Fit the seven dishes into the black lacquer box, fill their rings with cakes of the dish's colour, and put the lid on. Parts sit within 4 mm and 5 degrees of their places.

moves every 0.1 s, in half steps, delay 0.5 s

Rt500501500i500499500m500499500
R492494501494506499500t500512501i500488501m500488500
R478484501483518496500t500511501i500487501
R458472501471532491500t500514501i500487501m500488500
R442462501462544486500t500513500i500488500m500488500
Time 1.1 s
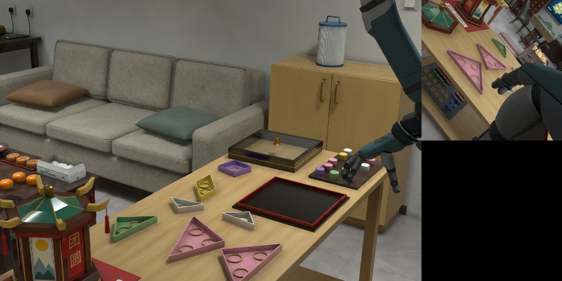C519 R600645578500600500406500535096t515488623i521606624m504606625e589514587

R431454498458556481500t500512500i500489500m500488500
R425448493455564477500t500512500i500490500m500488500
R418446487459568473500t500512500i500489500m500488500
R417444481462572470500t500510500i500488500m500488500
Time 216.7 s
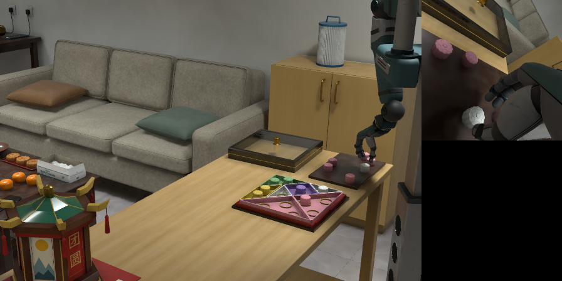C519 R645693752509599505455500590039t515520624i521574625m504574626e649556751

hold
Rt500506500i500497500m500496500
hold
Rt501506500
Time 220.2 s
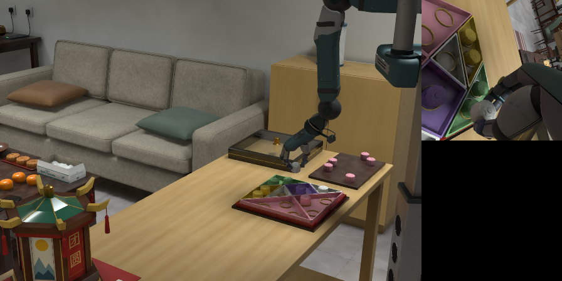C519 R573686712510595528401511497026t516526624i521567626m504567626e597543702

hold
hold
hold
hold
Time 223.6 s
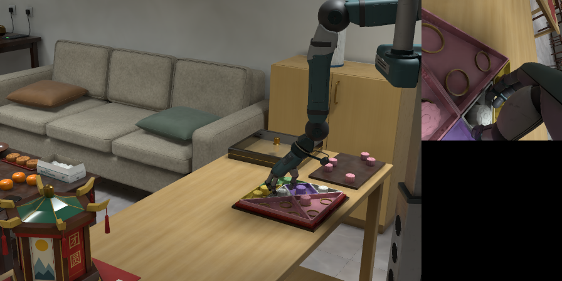C519 R562698691504594533405514472041t515518624i521574625m504574626e592555684

R504464520500506500500
R514450553498516502500
R528450589498528502500
R541460614496538504500
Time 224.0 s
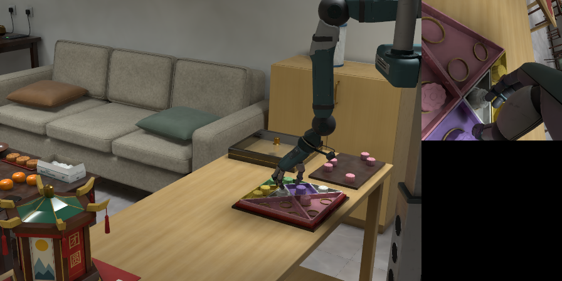C519 R568695696506594532404514477039t515520624i521574625m504573625e592552689

R551472627496542504500
R563482628498542504500
R571488627498542504500
R581494622498542504500
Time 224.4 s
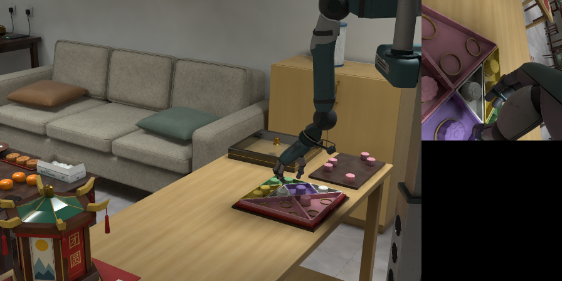C519 R569689700507595532402513482038t515520624i521574625m504573625e594547693

R588496619498542504500
R595498612500542504500
R601498605501542506500
R610500598501544506500
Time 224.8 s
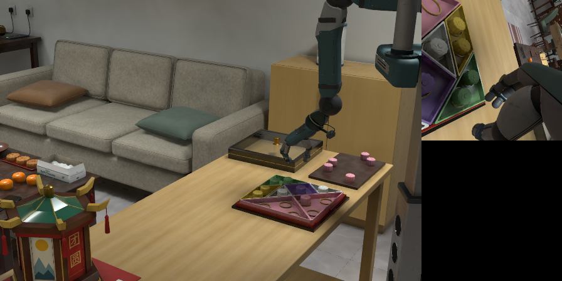C519 R579683724512596527401510510038t515520624i521574625m504573625e601541711

R615502591501544506500
R620504583500542504500
R624506576500542504500
R631510567502542504500
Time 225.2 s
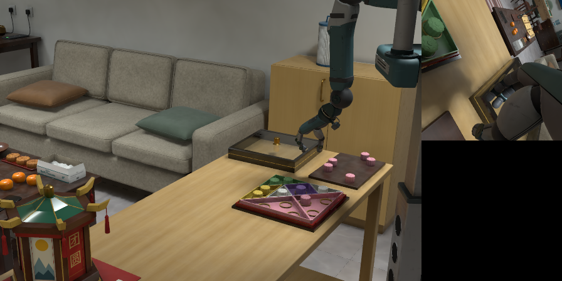C519 R595682747517596521408507539038t515520624i521574625m504573625e615540729

R632514559503542506500
R624522546502538504500
R607530534502532504500
R571536520502520502500
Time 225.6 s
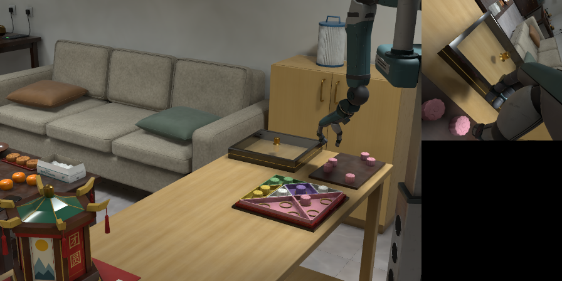C519 R617682766518597515424504565038t515520624i521574625m504573625e632541742

R537536510
R514524502500502498500
hold
hold
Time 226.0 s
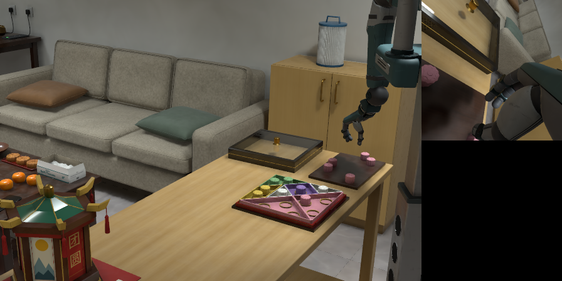C519 R642685778518598511446501584038t515520624i521574625m504573625e651545751

hold
hold
hold
R500500502
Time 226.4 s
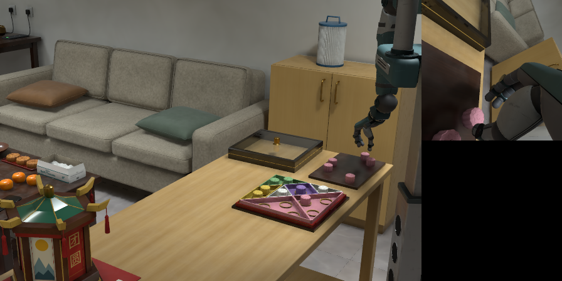C519 R651692781518598510454500589038t515520624i521574625m504573625e658551753

hold
hold
R498500500
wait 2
R505518507
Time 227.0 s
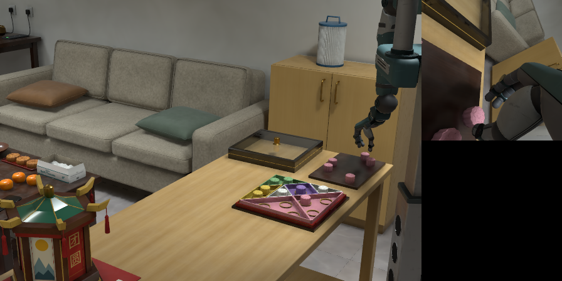C519 R652692781519598510454500589038t515520624i521574625m504573625e658551753

R510538515502502500500
R507548511
R502542504
R500524500
hold
R500500500
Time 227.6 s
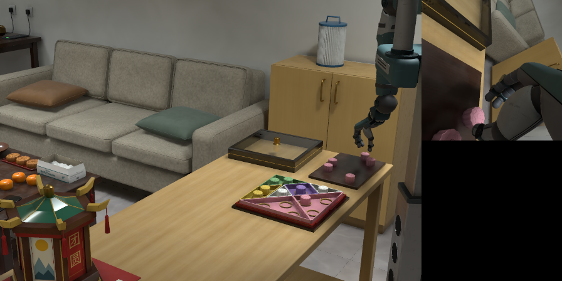C519 R652693781519598510454500589038t515520624i521574625m504573625e658553753

hold
Rt501506500i500497500m500497500
hold
Rt501506500m500497500
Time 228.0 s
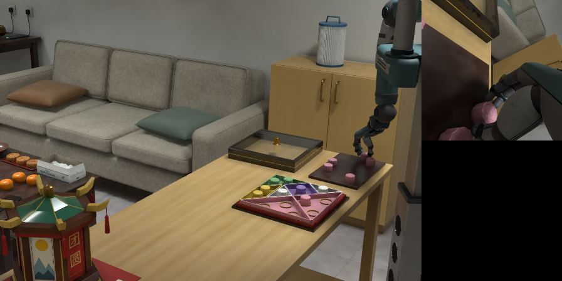C519 R653701783519598510455500589038t515520624i521574625m504573625e659561753

Ri500497500m500496500
Rt500502500i500497500m500496500
Ri500497500m500496500
Ri500497500
Ri500497500
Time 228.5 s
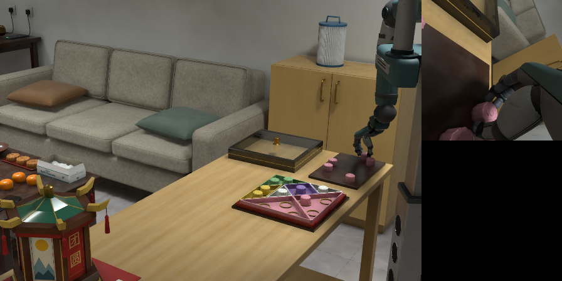C519 R653701783519598510455499589033t516524624i521572625m504571625e659561753

hold
hold
hold
R500482500
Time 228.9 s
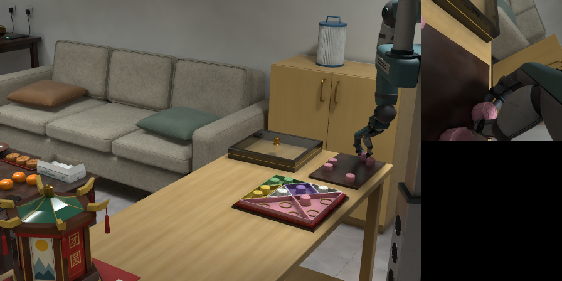C519 R653701783519598510455499589027t516526624i521569625m504568626e659561753

R498464500
R482450500500496500500
R461450494498492500500
R428456488496486502500
R397464482496480502500
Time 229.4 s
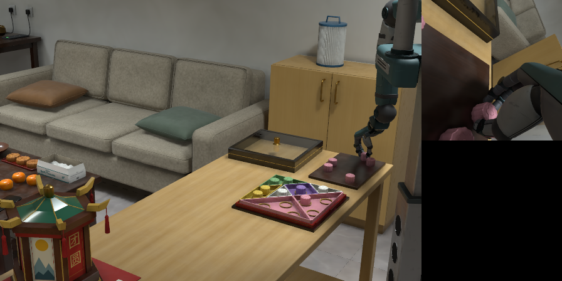C519 R653701783519598510455499589025t516526624i521566625m504567626e659561753

R380474472494476503500
R373480464495476505500
R372488454495476505500
R373490448494476503500
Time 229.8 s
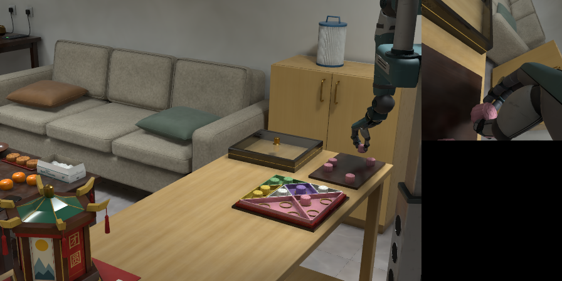C519 R647691782518598510451500587025t516526624i521566625m504567626e657552753

R378494440494474503500
R380494435494476503500
R385496427494476503500
R388498420494476501500
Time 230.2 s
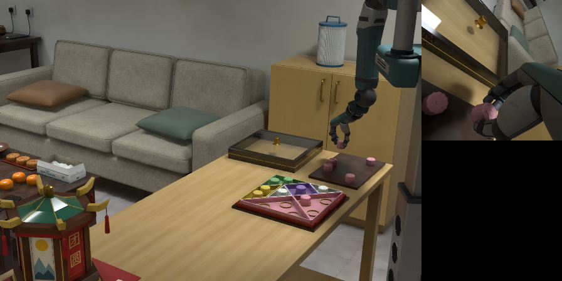C519 R624686776514599510438501578025t516526624i521566625m504567626e641546748

R393498414494476501500
R397498409494476501500
R404500402494478501500
R410500398494478501500
